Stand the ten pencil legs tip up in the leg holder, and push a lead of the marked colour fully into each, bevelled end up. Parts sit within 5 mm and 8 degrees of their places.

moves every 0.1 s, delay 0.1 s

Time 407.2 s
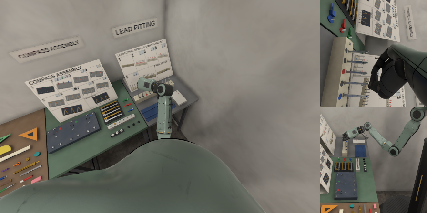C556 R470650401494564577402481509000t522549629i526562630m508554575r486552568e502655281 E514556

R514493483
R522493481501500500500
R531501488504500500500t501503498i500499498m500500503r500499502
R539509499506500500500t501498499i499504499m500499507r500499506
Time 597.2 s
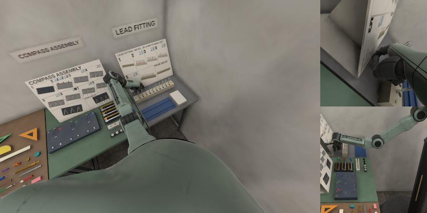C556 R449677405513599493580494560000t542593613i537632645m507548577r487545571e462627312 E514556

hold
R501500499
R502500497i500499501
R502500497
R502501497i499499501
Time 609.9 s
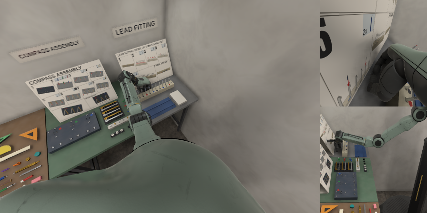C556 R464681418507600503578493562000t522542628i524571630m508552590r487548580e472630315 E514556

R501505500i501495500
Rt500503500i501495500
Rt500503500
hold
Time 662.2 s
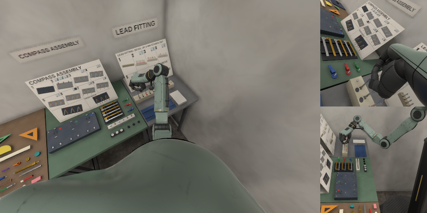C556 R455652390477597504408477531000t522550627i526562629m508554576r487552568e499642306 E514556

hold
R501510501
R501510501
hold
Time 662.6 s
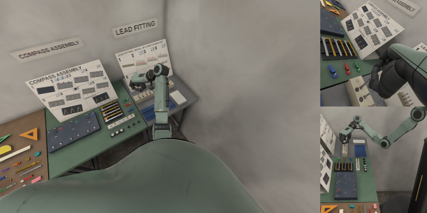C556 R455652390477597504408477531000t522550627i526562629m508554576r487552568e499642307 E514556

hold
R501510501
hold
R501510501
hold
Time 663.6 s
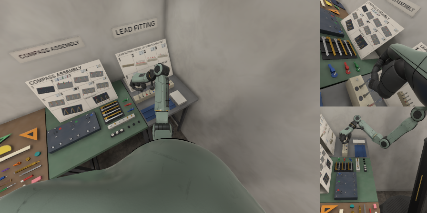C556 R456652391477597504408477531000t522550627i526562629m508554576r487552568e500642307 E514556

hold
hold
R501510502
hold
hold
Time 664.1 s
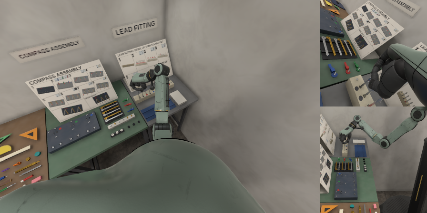C556 R456652391477597504408477531000t522550627i526562629m508554576r487552568e500642307 E514556

hold
R501510502
R502510502
hold
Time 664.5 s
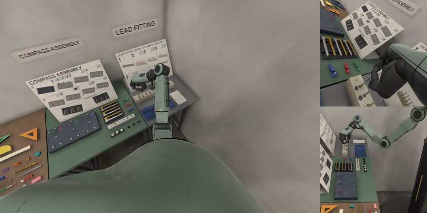C556 R456652391477597504408477531000t522550627i526562629m508554576r487552568e500642307 E514556

hold
hold
hold
R498508500
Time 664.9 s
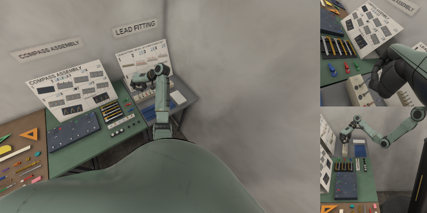C556 R457652391477597504408477531000t522550627i526562629m508554576r487552568e500641308 E514556

R496505499
R495504498
R495504498
R496504499
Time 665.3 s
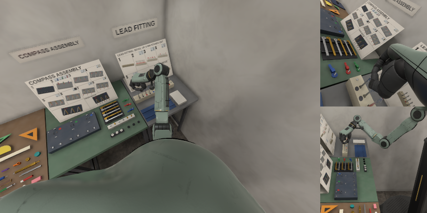C556 R456652390477597504408477531000t522550627i526562629m508554576r487552568e499642307 E514556

R497504500
R498506501
R499507501
R500509500
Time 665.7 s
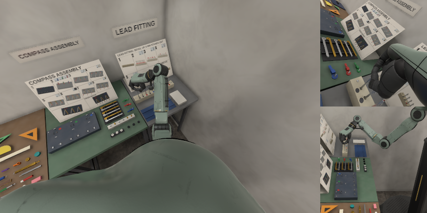C556 R455652390477597504408477531000t522550627i526562629m508554576r487552568e499642306 E514556

R500511501
R500512501
R501514500
R500515500
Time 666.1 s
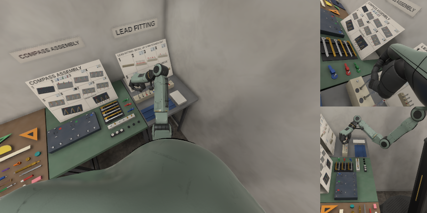C556 R455652390477597504408476531000t522550627i526562629m508554576r487552568e499642307 E514556

R500515501
R500515501
hold
hold
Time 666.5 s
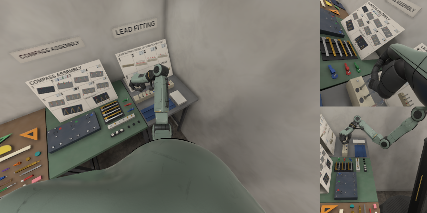C556 R455653391476597505408476531000t522550627i526562629m508554576r487552568e499642307 E514556

hold
R499513501
R499511500
R500511501
R501512501
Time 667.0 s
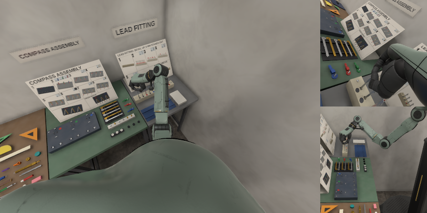C556 R455652390477597505408476531000t522550627i526562629m508554576r487552568e499642307 E514556

R501512501
hold
R501512502
hold
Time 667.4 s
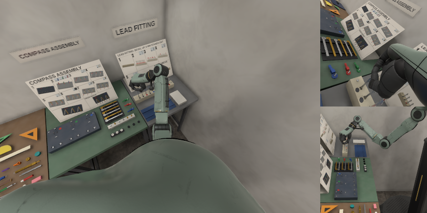C556 R455652390477597505408476531000t522550627i526562629m508554576r487552568e499642307 E514556

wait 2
R501512501
hold
R501512502
hold
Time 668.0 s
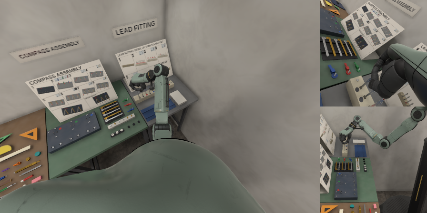C556 R455652391477597505408476531000t522550627i526562629m508554576r487552568e499642307 E514556

hold
R501512501
R502512502
hold
hold
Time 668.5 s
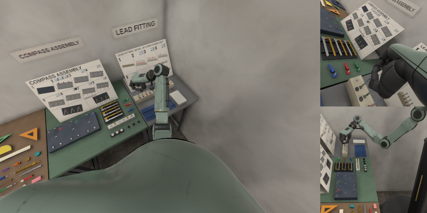C556 R456652391477597505408476531000t522550627i526562629m508554576r487552568e500642307 E514556

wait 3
R501512501
hold
hold
R501513501
hold
hold
R501512502
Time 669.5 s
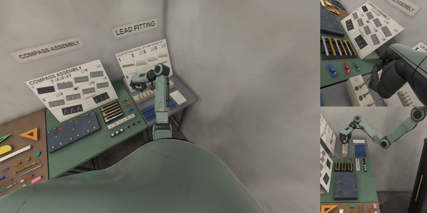C556 R456652391477597505408476531000t522550627i526562629m508554576r487552568e500642307 E514556

hold
hold
hold
hold
R501512502
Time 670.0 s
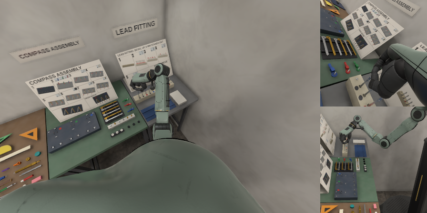C556 R456652391477597505408476530000t522550627i526562629m508554576r487552568e500642307 E514556

R502512502
hold
hold
hold
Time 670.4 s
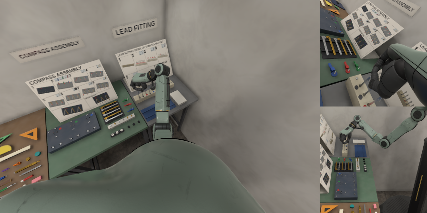C556 R457652391476597504408476530000t522550627i526562629m508554576r487552568e500642307 E514556

R498509500
R496506499
R495504499
R495503499
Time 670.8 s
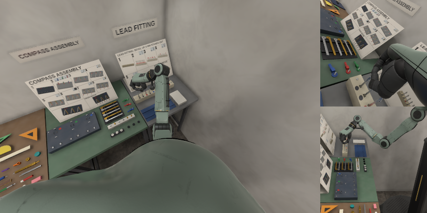C556 R456652390477597504408477531000t522550627i526562629m508554576r487552568e500642307 E514556

hold
R498504500
R499506501
R499507501
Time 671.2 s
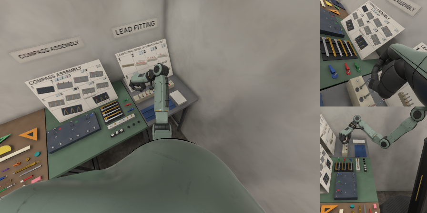C556 R455652390477597504408477531000t522550627i526562629m508554576r487552568e499642307 E514556

R499509501
R499511501
R500512501
R500514501
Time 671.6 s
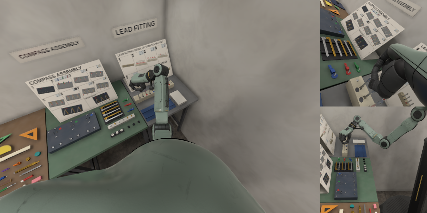C556 R455653391477597504408476531000t522550627i526562629m508554576r487552568e499642307 E514556

R500515501
hold
hold
R500513500
R499511500
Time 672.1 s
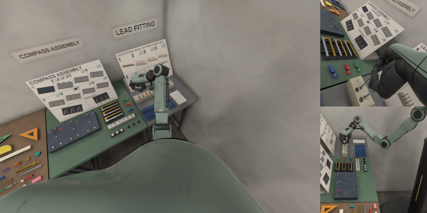C556 R455653391476597505408476530000t522550627i526562629m508554576r487552568e499642307 E514556

hold
R500512501
R501512501
R501512501
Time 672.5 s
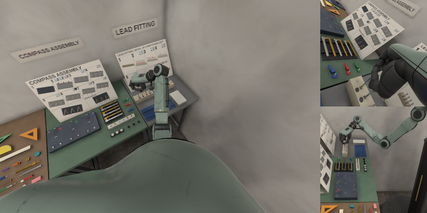C556 R455653391476597504408476531000t522550627i526562629m508554576r487552568e499642307 E514556

R501512501
hold
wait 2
R501512501
R501512502
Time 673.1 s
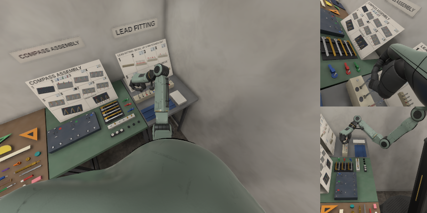C556 R455653391476597504408476531000t522550627i526562629m508554576r487552568e499642307 E514556

R501512502
hold
hold
R501512502
R502512502
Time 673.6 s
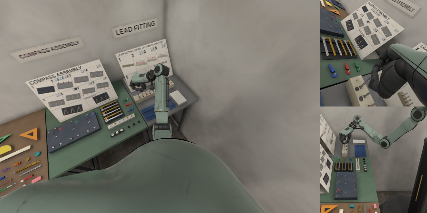C556 R456653391476597504408476530000t522550627i526562629m508554576r487552568e500642307 E514556

hold
hold
R500512501
hold
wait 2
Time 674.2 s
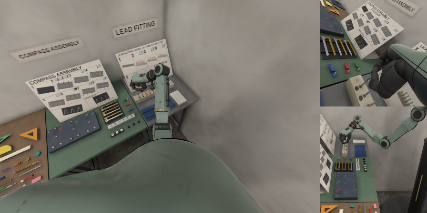C556 R456653391476597504408476531000t522550627i526562629m508554576r487552568e500642307 E514556

R501512502
hold
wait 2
R501512502
R502512502
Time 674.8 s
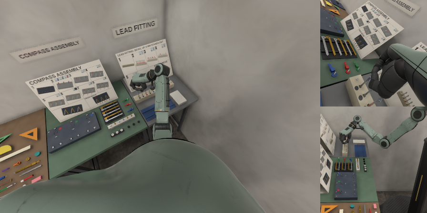C556 R456653391476597504408476530000t522550627i526562629m508554576r487552568e500642307 E514556

hold
hold
hold
hold
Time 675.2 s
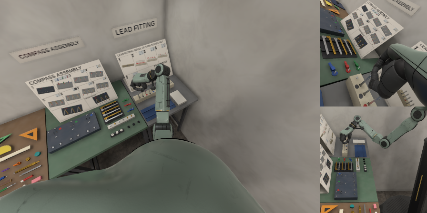C556 R457653391476597504408476531000t522550627i526562629m508554576r487552568e500642307 E514556

R496507501
R495505500
R493504499
R493503498
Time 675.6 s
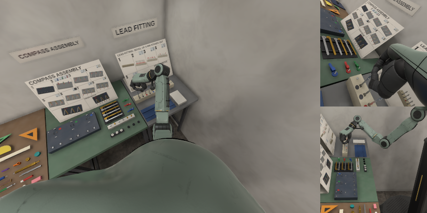C556 R456653390477597504408477531000t522550627i526562629m508554576r487552568e500642307 E514556

R494503499
R496504500
R499503500
R501503500
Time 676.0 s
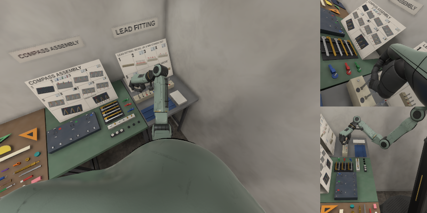C556 R455654390477597503408477531000t522550627i526562630m508554576r487552568e499642306 E514556

R501504500
R501505500
R501504500
R501506500
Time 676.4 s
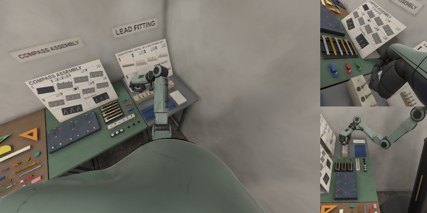C556 R455655390477597504408477531000t522550627i526562630m508554576r487552568e499642306 E514556

R500507500
R500507500
R501508501
R502508501
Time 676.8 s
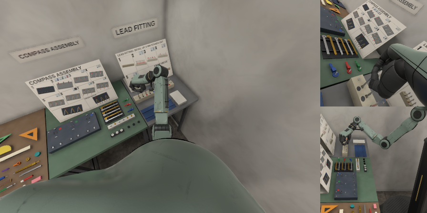C556 R455655390477597504408477531000t522550627i526562630m508554576r487552568e499642306 E514556

R502507501
R502507501
R502507501
R502507501
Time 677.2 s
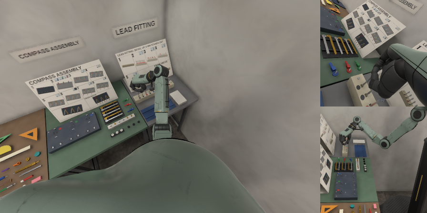C556 R456655391477597504408477531000t522550627i526562630m508554576r487552568e500642306 E514556

hold
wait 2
R500505500
R500502500
R499501500
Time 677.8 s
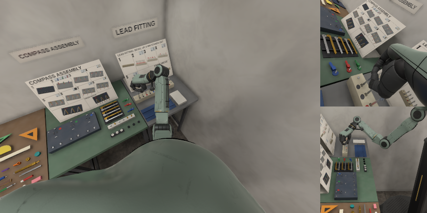C556 R456655391477597504408477531000t522550627i526562630m508554576r487552568e500642306 E514556

R499499500
Rt503515491i503486490m500499503r500499502
Rt501502497i500498497m500499507r500499506
Rt501493501i499507501m499499511r500497511
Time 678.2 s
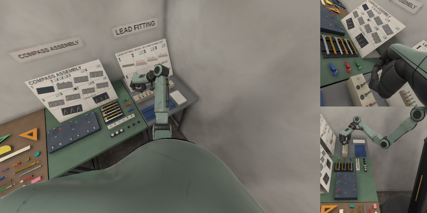C556 R456655390477597503408477531000t522550627i525562630m508553578r487551569e500642306 E514556

Rt501493502i499508501m499499509
Rm500500506
Rr500500502
hold
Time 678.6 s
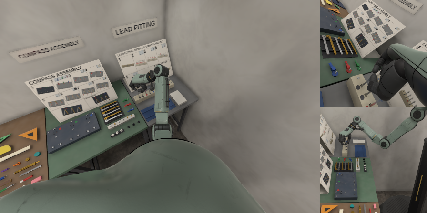C556 R456655390477597503408477531000t522544628i524570631m508552589r487548579e500642306 E514556

R500500500t500498500
R500498500
R500496500
R500494500
R500492500
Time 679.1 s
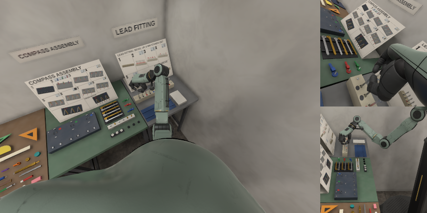C556 R456653390477597503408477531000t522542628i524570631m508552589r487549580e500642306 E514556

R500490499
R501490499
R501494499
hold
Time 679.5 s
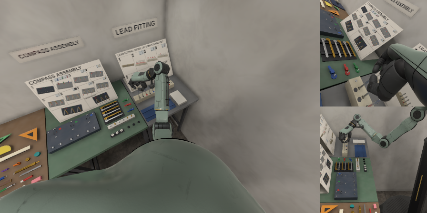C556 R456649390477597504408477531000t522542628i524570631m508552589r487549580e500641307 E514556

hold
R498493499
R497486499501502499500t500498500i500502500
R495486498502507497500
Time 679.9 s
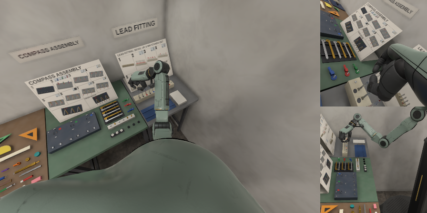C556 R456647390477597504408477531000t522542628i524570631m508552589r487549580e500641308 E514556

R492490497503512496500
R489492497505517494500
R487494497506521492500
R486495496506523492500
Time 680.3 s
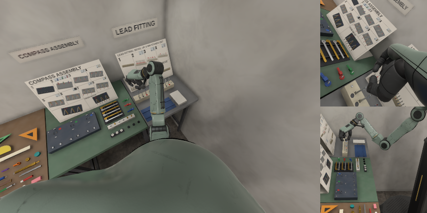C556 R452643389487598513415482549003t522540628i524572631m508553589r487549580e496643304 E514556

R486494496506524492500
R487494497506523492500
R487495497507523492500
R487495497507522492500
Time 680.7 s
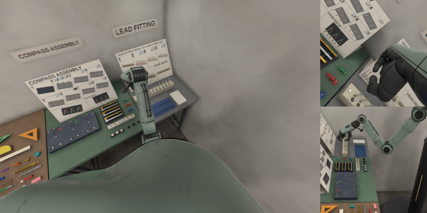C556 R448640388505597523435485575003t522540628i524572631m508553589r487549580e487647297 E514556

R487495497506521492500
R490497498504516493500
R494498499503510495500
R497499499502505498500
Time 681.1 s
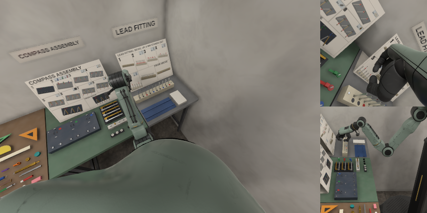C556 R444638387521594527456485589003t522540628i524572631m508553589r487549580e477648292 E514556

hold
R500500500500500499500
hold
hold
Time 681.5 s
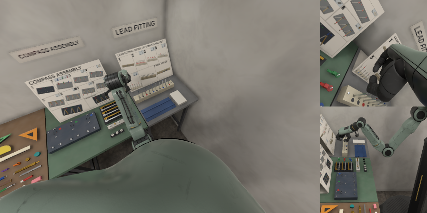C556 R443638387523593527459484590003t522540628i524572631m508553589r487549580e475648291 E514556

Rt512504503i499507506m499501503r500500501
Rt539523500i498538512m498507531r499499517
Rt552543488i502570504m496554560r497523552
Rt542557471i506584478m496617535r493582557
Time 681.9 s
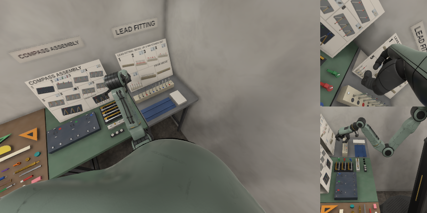C556 R443638387524593527459484590005t551553632i522599643m508555612r486547593e475648292 E514556

Rt512559461i510556474m496616496r492615520
Rt493542470i509524482m504570471r495589486
Ri506506494
Rt491505499i503498503m503497503r500508494
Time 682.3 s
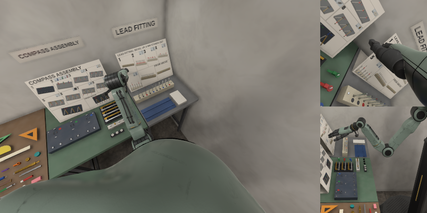C556 R443638387524593527459484590036t576620590i533670618m504681625r478662627e475648292 E514556

Rt495492511i503490510m501443528r501480512
Rt489483518i503476520m501384507r505415516
Rt480477519i502472520m501383448r508384471
Rt475482513i500476514m501434427r507415432
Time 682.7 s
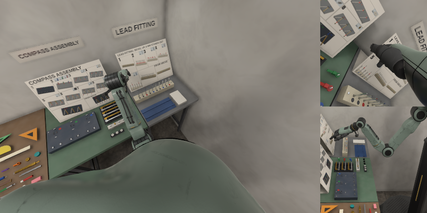C556 R443638387524593527459484590000t563610605i537653634m507585644r482602644e475648291 E514556

Rt482490505i499484508r503470437
Rt492495501
Rt498496500m500501496r500501493
Rt500497502r500500498
